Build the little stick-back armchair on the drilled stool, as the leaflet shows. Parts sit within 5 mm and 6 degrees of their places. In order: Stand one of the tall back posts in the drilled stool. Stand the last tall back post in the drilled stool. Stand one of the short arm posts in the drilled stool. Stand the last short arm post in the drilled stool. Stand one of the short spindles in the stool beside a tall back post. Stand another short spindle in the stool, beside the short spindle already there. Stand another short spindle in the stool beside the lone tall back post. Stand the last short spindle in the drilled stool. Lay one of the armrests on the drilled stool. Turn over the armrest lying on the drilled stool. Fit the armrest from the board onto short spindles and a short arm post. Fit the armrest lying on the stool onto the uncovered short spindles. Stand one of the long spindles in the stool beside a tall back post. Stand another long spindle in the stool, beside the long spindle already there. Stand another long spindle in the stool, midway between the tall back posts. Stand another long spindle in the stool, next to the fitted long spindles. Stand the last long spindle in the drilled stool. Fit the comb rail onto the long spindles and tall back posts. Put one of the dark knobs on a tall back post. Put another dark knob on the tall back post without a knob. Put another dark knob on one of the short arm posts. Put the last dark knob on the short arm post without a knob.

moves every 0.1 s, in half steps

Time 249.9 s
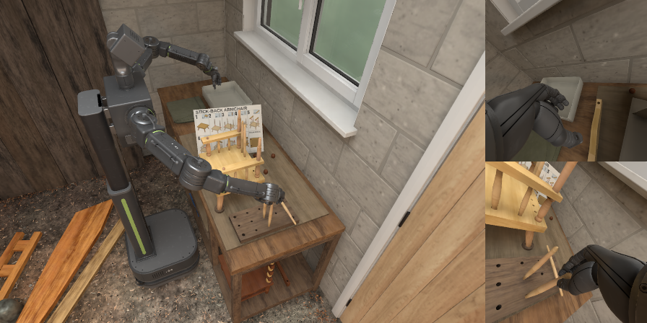C543 R540753456501600504545496589003t513532605i518549606m503547605r489541602l477543592e465679425 L465722662514598484463490407052t513493604i517428605m503428605r490428602l477426592e375660649

R500480506496500501500e505482504
R502462513493500502500
R503444516493500502500
R502438513
R507442523
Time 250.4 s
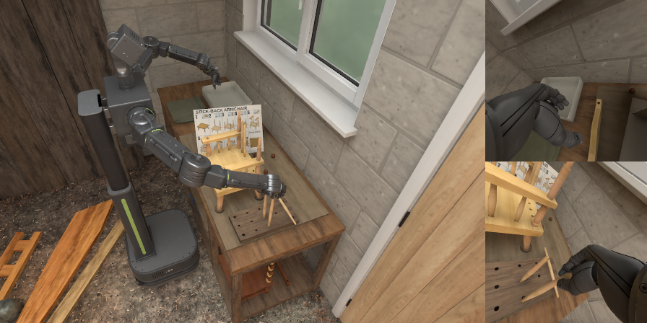C543 R541744458500600500545500589003t513532605i518549606m503546605r489541602l477543592e465675424 L465722662514598484463490407052t513493604i517428605m503428605r490428602l477426592e375660649

R517448539
R531448567
R543440589
R549434604
R551430609
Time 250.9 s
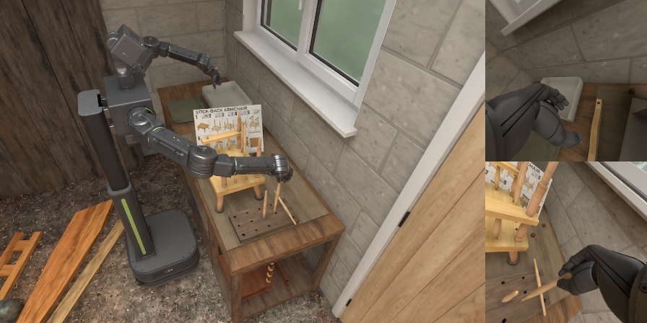C543 R549732474500600500545500589003t513532605i518549606m503546605r489541602l477543592e471672431 L465722662514598484463490407052t513493604i517428605m503428605r490428602l477426592e375660649

R551428609e552472588
R551426609
R551426609
R549428610
R537430615
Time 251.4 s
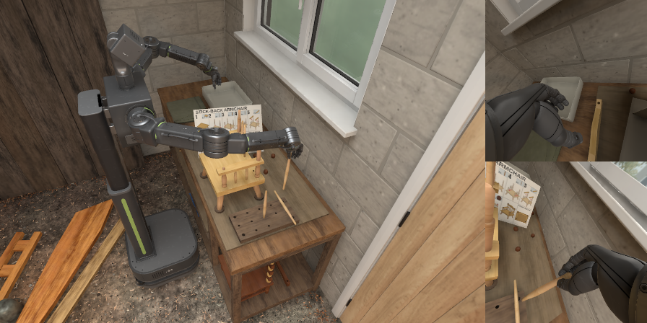C543 R561717497499600500545500589003t513532605i518549606m503546605r489541602l477543592e481666452 L465722662514598484463490407052t513493604i517428605m503428605r490428602l477426592e375660649

R517434617
R484442615e509462557
R451454606e496454511
R416468591
R392482577
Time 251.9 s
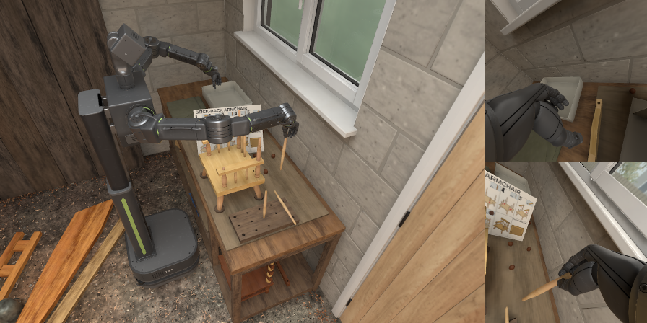C543 R554707521500600500545500589003t513532605i518549606m503546605r489541602l477543592e483658461 L465722662514598484463490407052t513493604i517428605m503428605r490428602l477426592e375660649

R376492565
R371496562e479454462
R370500559
R370500559e483464482
R375500555e488472492
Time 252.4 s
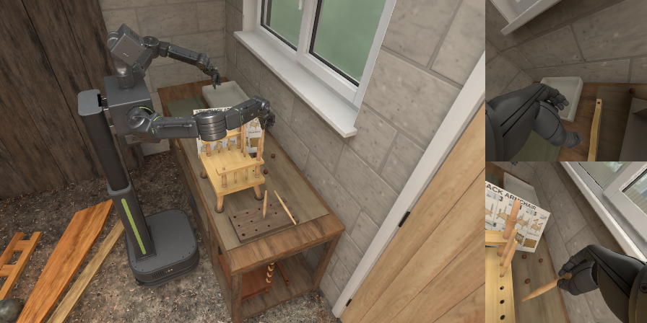C543 R528706534501600500545500589003t513532605i518549606m503546605r489541602l477543592e478648452 L465722662514598484463490407052t513493604i517428605m503428605r490428602l477426592e375660649

R388500548e492482498
R411504537e499496502
R437510526e503504503
R464516514
R484522505
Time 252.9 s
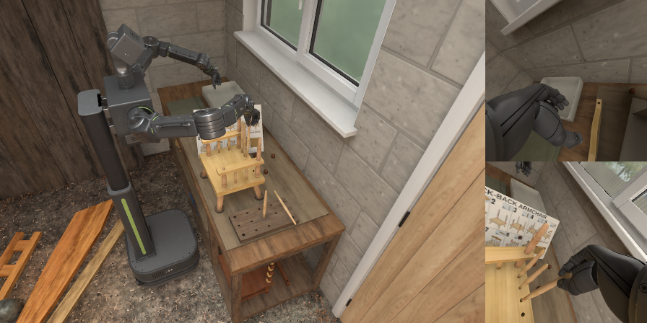C543 R513708541500600500545500589003t513532605i518549606m503546605r489541602l477543592e477646452 L465722662514598484463490407052t513493604i517428605m503428605r490428602l477426592e375660649

R494520500
hold
hold
hold
hold
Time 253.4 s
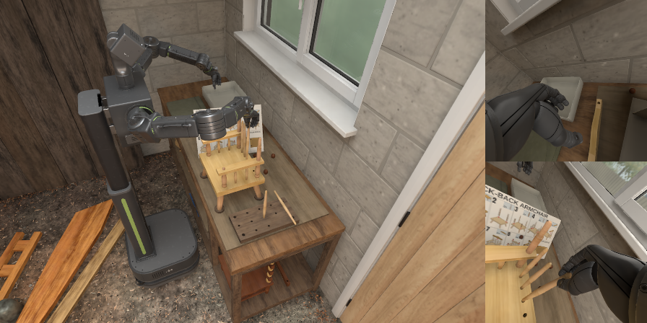C543 R513710541500600500545500589003t513532605i518549606m503546605r489541602l477543592e478647452 L465722662514598484463490407052t513493604i517428605m503428605r490428602l477426592e375660649

hold
hold
R499500496
hold
hold
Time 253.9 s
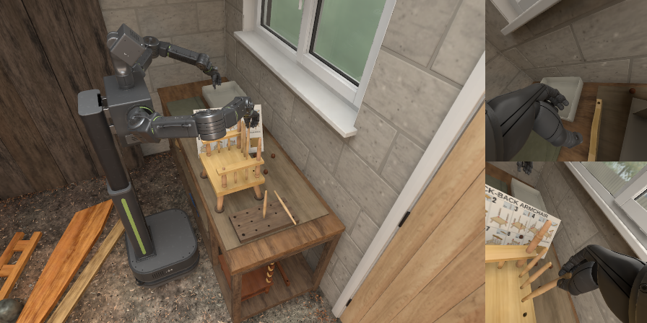C543 R513711541500600500545500589003t513532605i518549606m503546605r489541602l477543592e478647452 L465722662514598484463490407052t513493604i517428605m503428605r490428602l477426592e375660649

Rt502505499i499494499
hold
hold
hold
R501500498
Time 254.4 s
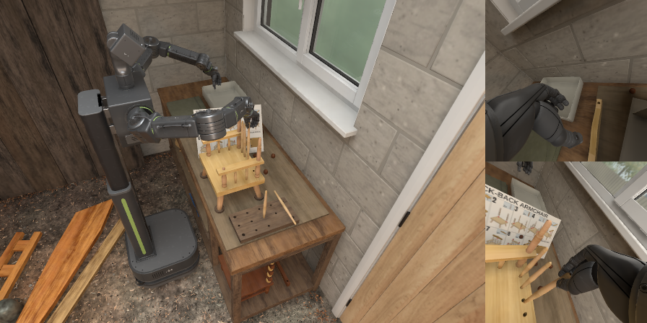C543 R513711541500600500545500589003t513532605i518548606m503546605r489541602l477543592e478648452 L465722662514598484463490407052t513493604i517428605m503428605r490428602l477426592e375660649

R503504499
R502510501
R500516500
R498520499
R497518497
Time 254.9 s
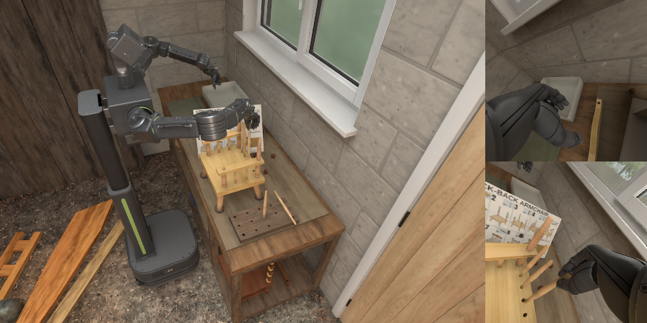C543 R514714541500600500545500589003t513532605i518548606m503546605r489541602l477543592e478649453 L465722662514598484463490407052t513493604i517428605m503428605r490428602l477426592e375660649

R497514497
hold
hold
hold
Rt499506498m500500501
hold
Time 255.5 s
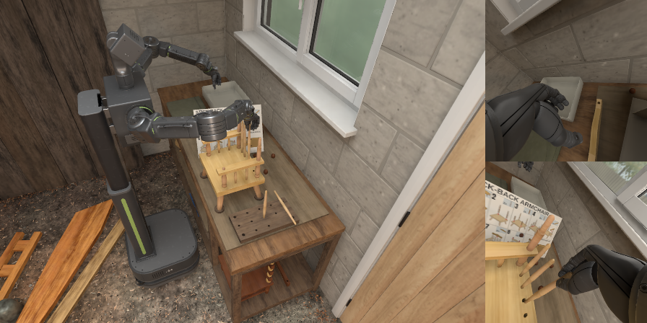C543 R514715541500600501545499589002t514532605i518547606m503547606r489541602l477543592e479649453 L465722662514598484463490407052t513493604i517428605m503428605r490428602l477426592e375660649

hold
R499498497i499496498m500498498
R499494497
R499490497
R497488497
hold
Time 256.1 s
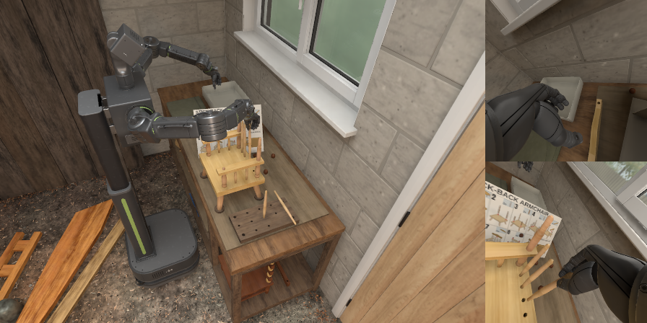C543 R514714541500600500545500589002t513532605i517547606m503547605r489541602l477543592e478649452 L465722662514598484463490407052t513493604i517428605m503428605r490428602l477426592e375660649

hold
hold
hold
R494498498
R490500497
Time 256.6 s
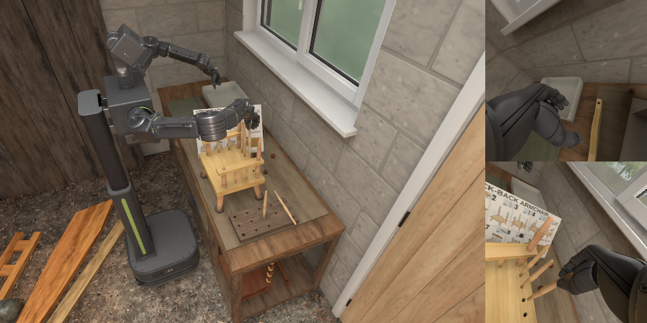C543 R513713541500600500545500589002t513532605i517547606m503547605r489541602l477543592e478649452 L465722662514598484463490407052t513493604i517428605m503428605r490428602l477426592e375660649

R487500496
R487500496
R486500498
R486500498
hold
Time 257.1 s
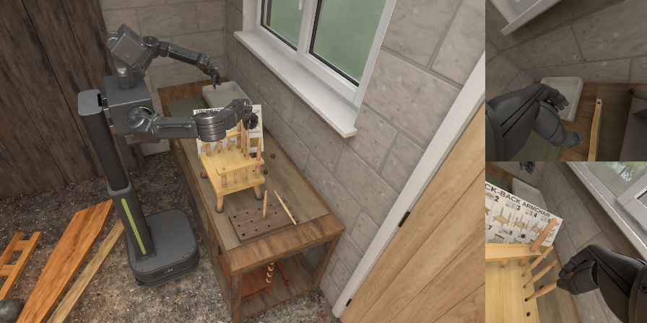C543 R511713541500600500545500589002t513532605i517547606m503547605r489541602l477543592e478649451 L465722662514598484463490407052t513493604i517428605m503428605r490428602l477426592e375660649

hold
hold
hold
R497508497
R494518498
R494524498e507518504
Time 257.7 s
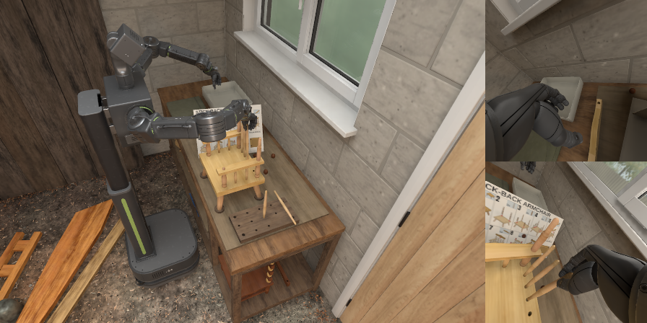C543 R510715541500600500545500589002t513532605i517547606m503547605r489541602l477543592e478649451 L465722662514598484463490407052t513493604i517428605m503428605r490428602l477426592e375660649

R496524499e508522502
R499516497e506520502
R499510497t499505499
hold
hold
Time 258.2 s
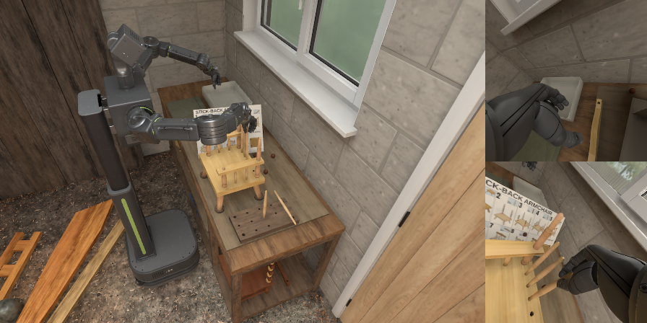C543 R510718541500600500545500589003t512532605i517547606m503547605r489541602l477543592e479652451 L465722662514598484463490407052t513493604i517428605m503428605r490428602l477426592e375660649

hold
hold
R504508495
R507514490
R512520487
R512520487t500504498i500498499m500499500
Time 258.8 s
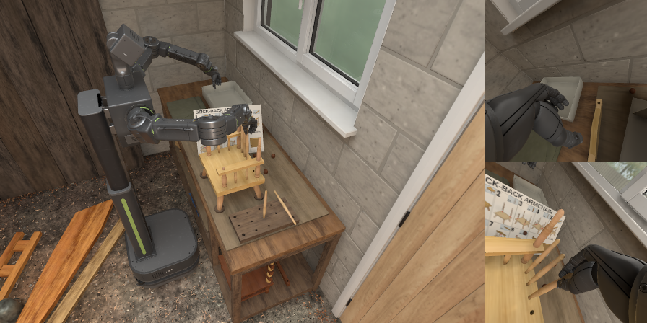C543 R511720540500600500545500589003t512532605i517547605m503548605r489541602l477543592e479653451 L465722662514598484463490407052t513493604i517428605m503428605r490428602l477426592e375660649

R509512490t500502500i500499500m500499500
Rt500499500i500501500m500500499r500501500l500501500
Ri500502500m500501499r500502500l500502500
Rt500498500i500503500m500502500r500503500l500503500
Rt500498500i500503500m500503500r500503500l500503500
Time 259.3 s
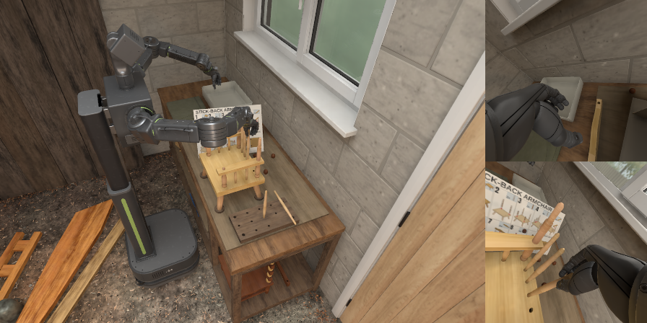C543 R513722539500600500545500589006t512530605i517549605m503549605r489543602l477544592e479654451 L465722662514598484463490407052t513493604i517428605m503428605r490428602l477426592e375660649

Rt500493499i500506500m500506500r500507500l499507500
Rt501495499i500504500m500504500r500509500l500507500
Rt501497499m500502500r500508500l500506500
Rl500505500
R499496497t500498500i500502500m501502500r500505500l500506500
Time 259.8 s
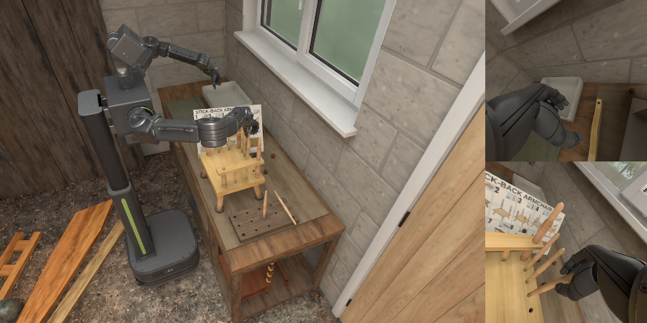C543 R513722539500600500545500589016t513525604i517553605m503554605r489553602l477553592e479654451 L465722662514598484463490407052t513493604i517428605m503428605r490428602l477426592e375660649

R499478497t500497500i500503500m501503500r500504500l500506500
R499452497
R497420497
R499398489e485466487
R507400466500498500500e478470470
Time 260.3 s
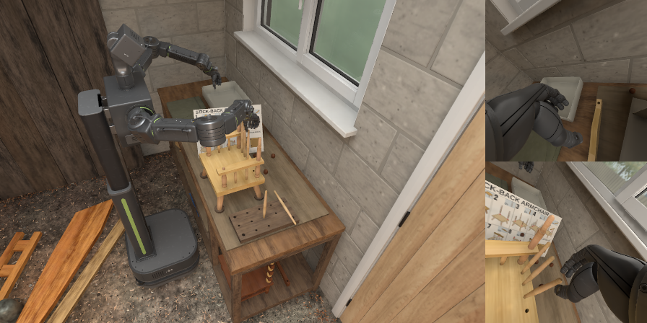C543 R513711539500600500545500589022t513522604i517556605m504557605r489557602l477559592e477651448 L465722662514598484463490407052t513493604i517428605m503428605r490428602l477426592e375660649

R518414437500496500500
R525434407500494500500
R532450386502494501500
R535464377503492499500
R539478372503492499500
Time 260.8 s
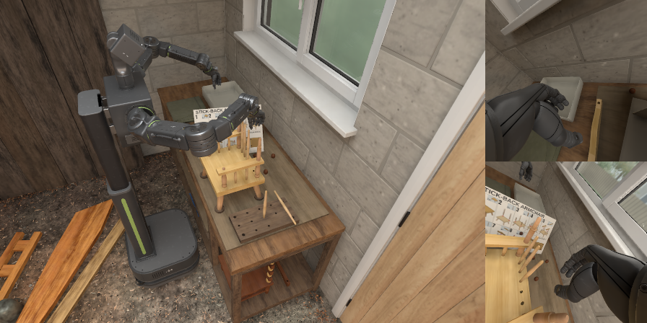C543 R518696520500600502542498591022t513522604i517556605m504557605r489557602l477559592e470652435 L465722662514598484463490407052t513493604i517428605m503428605r490428602l477426592e375660649

R536500373503492499500e466534443
R537524377502492501500e466534449
R533552384500492500500
R532570393501492498500
R527586402501492498500
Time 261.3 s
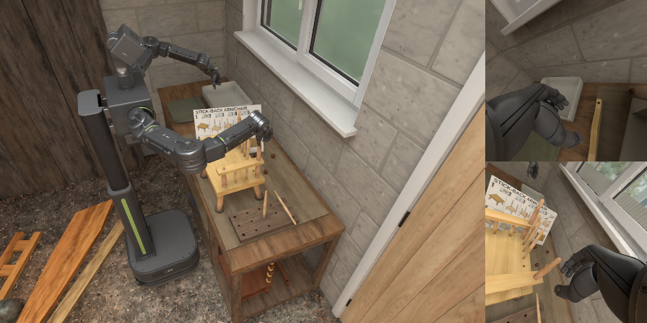C543 R526702495501600503536497593022t513522604i517556605m504557605r489557602l477559592e463660423 L465722662514598484463490407052t513493604i517428605m503428605r490428602l477426592e375660649

R525594407501492498500
R524598413500492500500
R523600415503494499500
R522602417503494499500
R521604421501494498500
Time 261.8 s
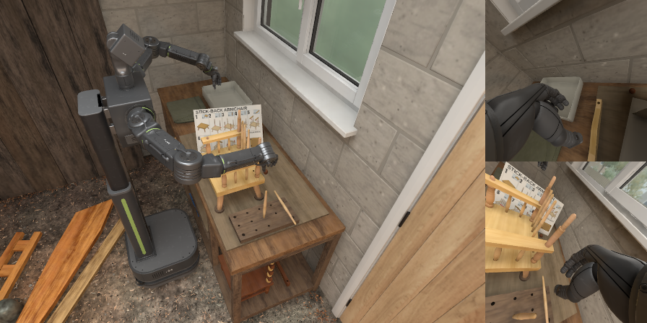C543 R532723477501600505531495595022t513522604i517556605m504557605r489557602l477559592e461668420 L465722662514598484463490407052t513493604i517428605m503428605r490428602l477426592e375660649

R517608440e520526517
R510608463e524522522
R503596484
R498580493
R496564499
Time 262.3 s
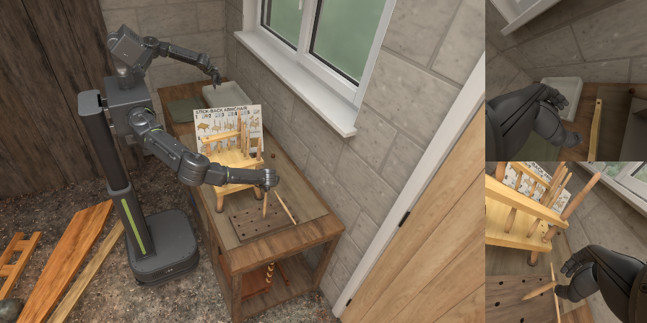C543 R535745468501600505529495596022t513522604i517556605m504557605r489557602l477559592e464673424 L465722662514598484463490407052t513493604i517428605m503428605r490428602l477426592e375660649

R496554501
R497536501
hold
R498506499
hold
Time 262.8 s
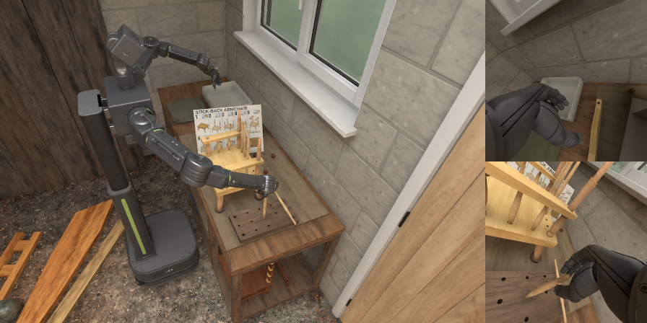C543 R535752468501600505529495596022t513522604i517556605m504557605r489557602l477559592e466676426 L465722662514598484463490407052t513493604i517428605m503428605r490428602l477426592e375660649

hold
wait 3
R497496503
hold
hold
hold
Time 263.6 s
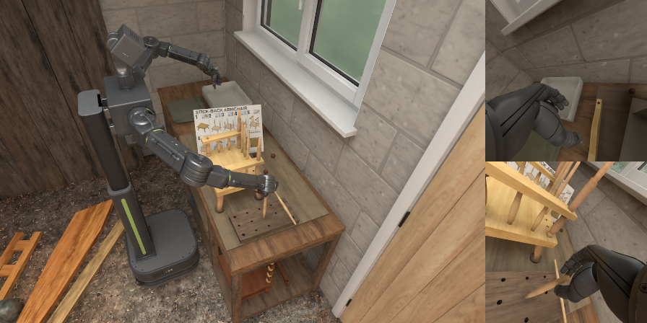C543 R534752469501600505529495596022t513522604i517556605m504557605r489557602l477559592e466676426 L465722662514598484463490407052t513493604i517428605m503428605r490428602l477426592e375660649

hold
Rt500505500i500495500m500496500r500495500l500495500
hold
Ri500494500m500496500r500495500l500495500
Rt500504500i500494500m500496500r500495500l500495500
Rt500504500i500494500m500496500r500495500l500495500
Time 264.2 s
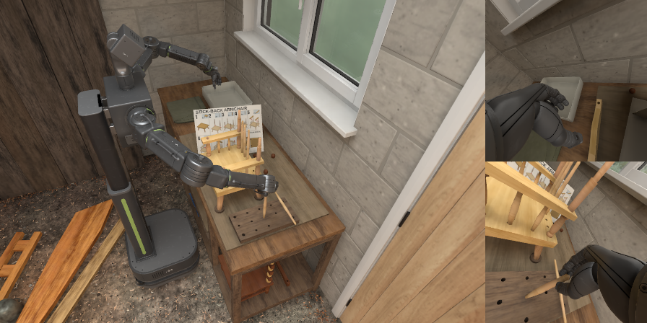C543 R534752469501600505529495596010t513528604i517549606m504551605r489550602l477552592e466676426 L465722662514598484463490407052t513493604i517428605m503428605r490428602l477426592e375660649

Ri500494500m500496500r500495500l500495500
Rt500499500i500497500m500496500r500495500l500495500
Ri500499499m500496500r500495500l500495500
Rm500495500l500496500
Rm500495500
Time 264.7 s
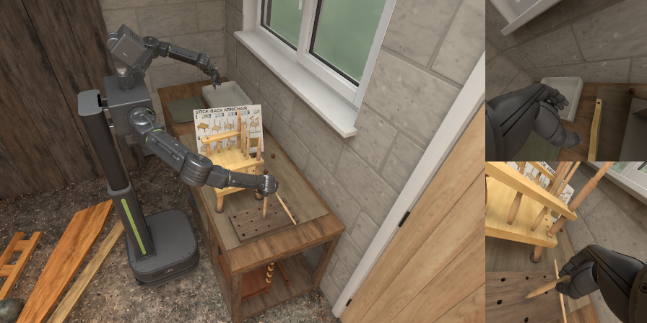C543 R534752469501600505529495596006t512527605i517547605m504545605r489543602l477545592e466676426 L465722662514598484463490407052t513493604i517428605m503428605r490428602l477426592e375660649

Rt500503500i500497500m500501500r500497500l500497500
Rt501506498i500496499m500502499
Rt501506499
Rt501506499i500495499m500499500r500498500l500498500
hold
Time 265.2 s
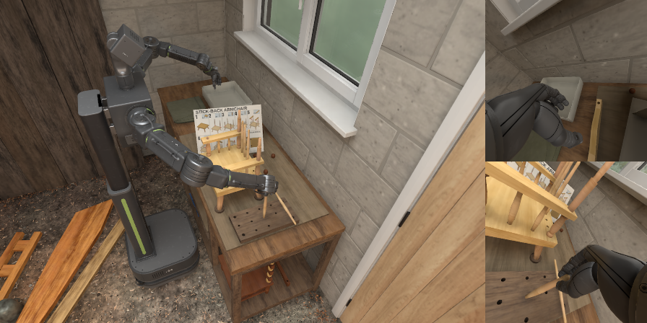C543 R534752469501600505529495596004t513529605i518546606m504545605r489540602l477542592e466676426 L465722662514598484463490407052t513493604i517428605m503428605r490428602l477426592e375660649

Rt500504499
Ri499495498
hold
R497496501
R501482509496500501500t502505499
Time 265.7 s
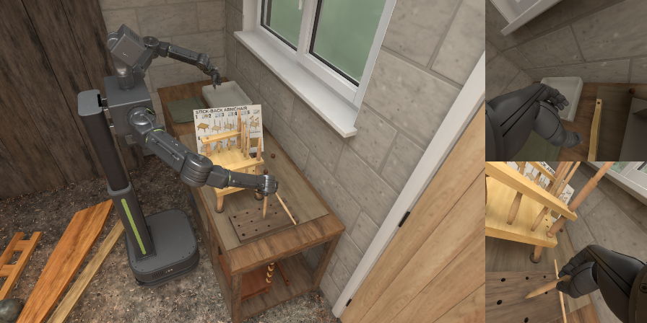C543 R534752469501600505529495596004t512528605i518546606m504544605r489539602l477541592e466676426 L465722662514598484463490407052t513493604i517428605m503428605r490428602l477426592e375660649

R504466514491500501500
R504446514491500503500
R501430509
R500420506
R499416508
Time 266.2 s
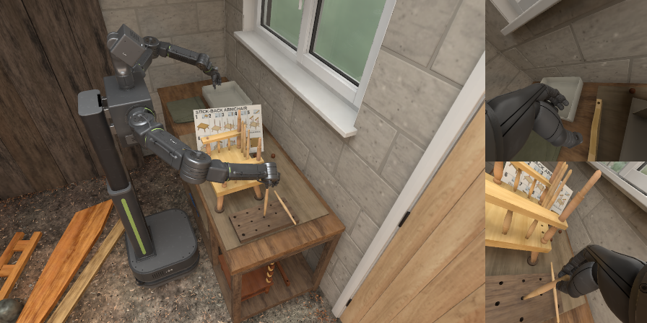C543 R535740471500600500529500596004t512529605i518546606m504544605r489539602l477541592e465672425 L465722662514598484463490407052t513493604i517428605m503428605r490428602l477426592e375660649

R504422527
R509428551500502500500
R515436578500504500500
R520440601500506500500
R524442615500508500500
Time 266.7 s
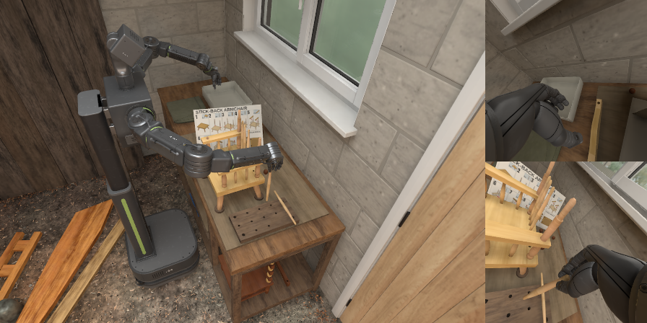C543 R539725485500600500531500595004t512529605i518546606m504544605r489539602l477541592e468667428 L465722662514598484463490407052t513493604i517428605m503428605r490428602l477426592e375660649

R525442619500508500500
R525440619501508498500
R521442618501506498500e542466579
R514444620501508498500e537460581
R502444618501508498500
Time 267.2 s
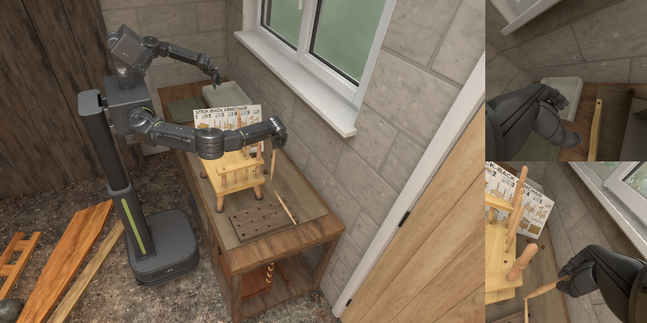C543 R544714510500600500537500593004t512529605i518546606m504544605r489539602l477541592e477661443 L465722662514598484463490407052t513493604i517428605m503428605r490428602l477426592e375660649

R479450611501508498500
R454458597500508500500
R423470576500508500500
R400482556500508500500e484454491
R389492538502508501500e481462479
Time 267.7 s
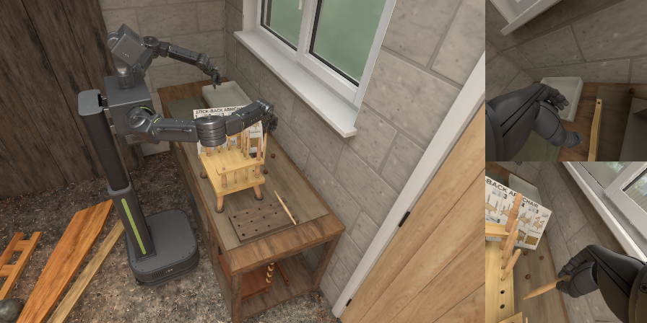C543 R531707529500600499542500591004t512529605i518546606m504544605r489539602l477541592e478652449 L465722662514598484463490407052t513493604i517428605m503428605r490428602l477426592e375660649

R395498527502506501500e483478476
R417504517502504501500e490494480
R441510513
R468516507
R485522501
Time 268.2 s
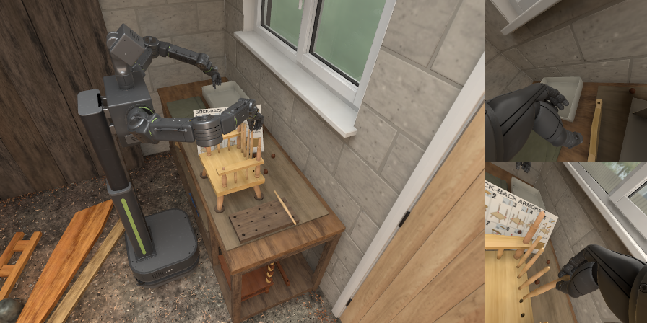C543 R517708532501600500544500590004t512529605i518546606m504544605r489539602l477541592e475649445 L465722662514598484463490407052t513493604i517428605m503428605r490428602l477426592e375660649

R494518498
hold
hold
hold
hold
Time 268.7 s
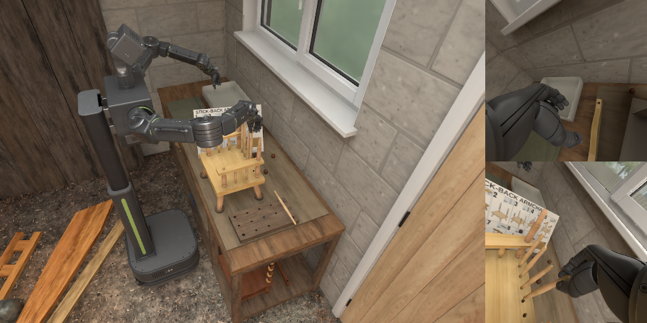C543 R517710532500600500544500590004t512529605i518546606m504544605r489539602l477541592e476650445 L465722662514598484463490407052t513493604i517428605m503428605r490428602l477426592e375660649

hold
R499500497500502500500
hold
hold
hold
R499502496
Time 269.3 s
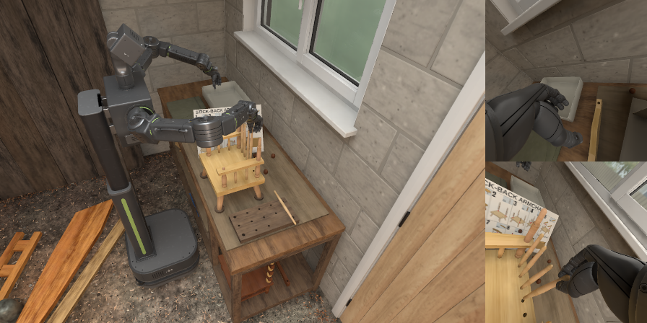C543 R517711532500600500545500589004t512529605i518546606m504544605r489539602l477541592e476650445 L465722662514598484463490407052t513493604i517428605m503428605r490428602l477426592e375660649

R501504492
R501506490
R499508489
R498512493
R497518495i500495498m500501500
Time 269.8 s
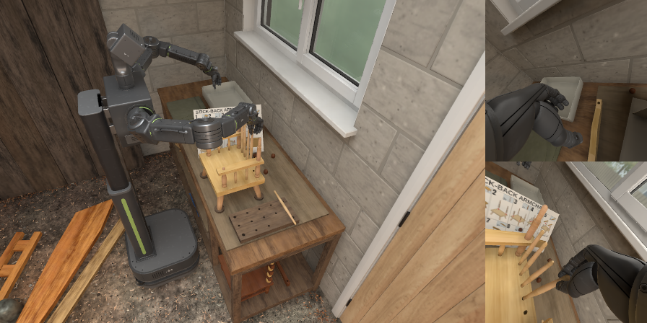C543 R517712531500600500545500589004t512529605i518546606m504544605r489539602l477541592e475651444 L465722662514598484463490407052t513493604i517428605m503428605r490428602l477426592e375660649

R499520497
R499520497
R498514499e506518502
R498508499e504518499
hold
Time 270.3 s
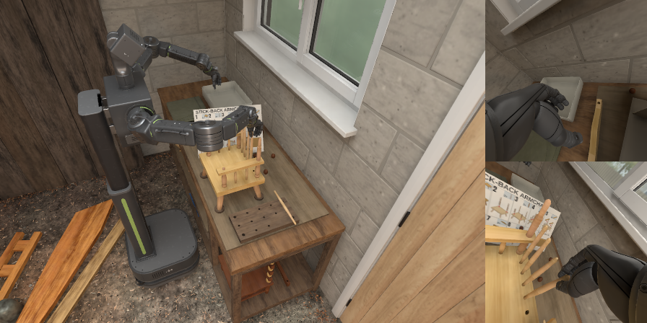C543 R518716531500600500545500589004t512529605i518546606m504545605r489539602l477541592e476653444 L465722662514598484463490407052t513493604i517428605m503428605r490428602l477426592e375660649

hold
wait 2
R497506497
R497512495
R496518494
R496518494t502504499i499496499m500499500
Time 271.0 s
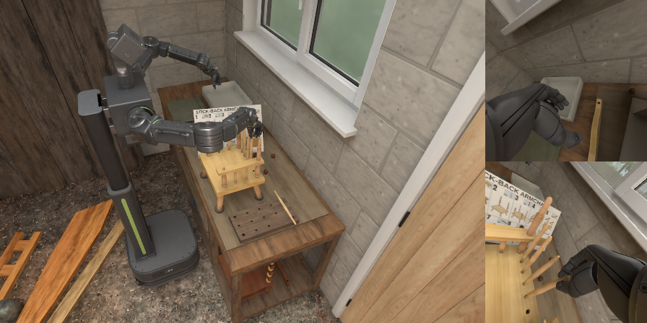C543 R517718530500600500545500589004t512529605i518546606m504545605r489539602l477541592e476655444 L465722662514598484463490407052t513493604i517428605m503428605r490428602l477426592e375660649

Rt501501500i500499500
R499506497t500499500i500501500m500501500r500501500l500501500
Rt500498500m500502500r500502500l500502500
Rt500498500i500502500m500503500r500503500l500503500
Rt500497500i500503500m500503500r500503500l500503500
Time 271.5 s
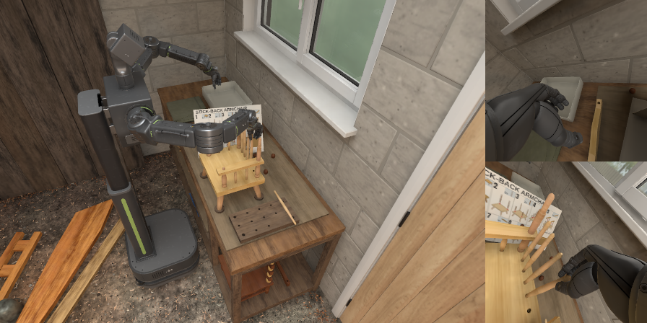C543 R517719530500600500545500589007t512527605i518547606m504546605r489540602l477542592e476655444 L465722662514598484463490407052t513493604i517428605m503428605r490428602l477426592e375660649

Rt500496500i500506500m500506500r500506500l499506500
Rt500499499r500511500l500510500
Rm500504500r500510500l500508500
Rt500501500r500507500l500506500
R497496497t500499500i500502499m500503500r500505500l500506500
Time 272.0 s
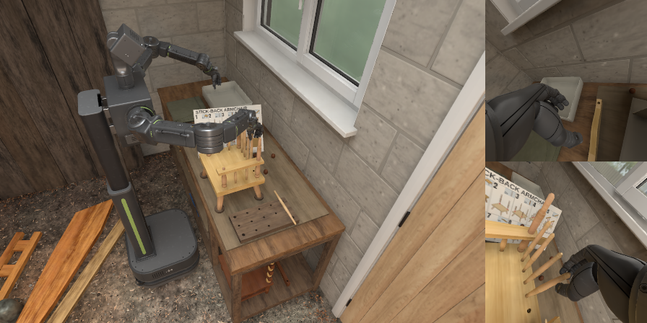C543 R517720530500600500545500589015t512525604i518553606m504553605r489552602l477553592e476655444 L465722662514598484463490407052t513493604i517428605m503428605r490428602l477426592e375660649

R497486497t500497500i500504499m500504500r500505500l500506500
R498472499
R498456499
R498448499
R498456499
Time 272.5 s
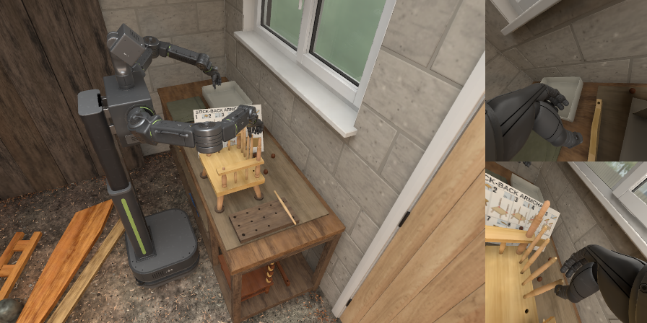C543 R517714530500600500545500589022t512522604i518557605m504557605r489557602l477559592e476654443 L465722662514598484463490407052t513493604i517428605m503428605r490428602l477426592e375660649

R497472497
R499484497
hold
R498496499
hold
hold
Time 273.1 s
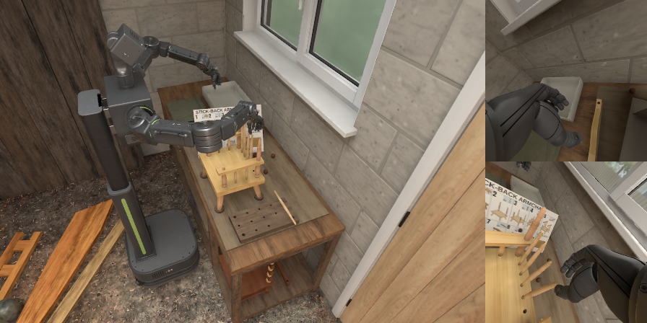C543 R517710530500600500545500589022t512522604i518557605m504557605r489557602l477559592e475653443 L465722662514598484463490407052t513493604i517428605m503428605r490428602l477426592e375660649

Rt500499501i499501501
Rt500492502i499509502m500494497r501495498l500499500
Rt500481502i497521502m501482481r501482487l503489496
Rt500473499i496527498m501481468r502478472l505477483
Rt501475497i496522496m502489465r502483464l505476468
Rm501498479r501493470l501487466
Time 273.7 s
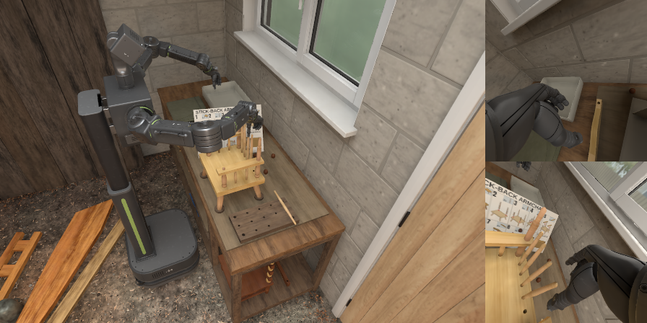C543 R517710530500600500545500589050t512497605i514582606m505537574r491535575l481535575e475653443 L465722662514598484463490407052t513493604i517428605m503428605r490428602l477426592e375660649

Rt500493498m500499491r500499482l501496478
Rm500499496l501500491
Rr500500496l501500496
Rm500500498l500501497
Rl500501498
hold
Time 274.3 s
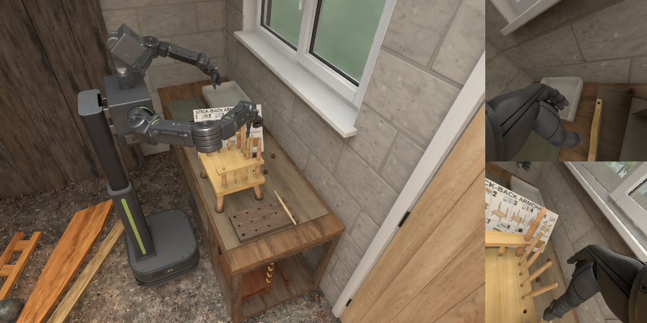C543 R517710530500600500545500589059t512490603i513586605m505536563r491533556l482533550e475653443 L465722662514598484463490407052t513493604i517428605m503428605r490428602l477426592e375660649

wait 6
R504498480 L499482497
R513498460 L499462497
R526498426e480516458 L499436497
R536498400e473522447 L497422497
R546498382e468522443 L497428497
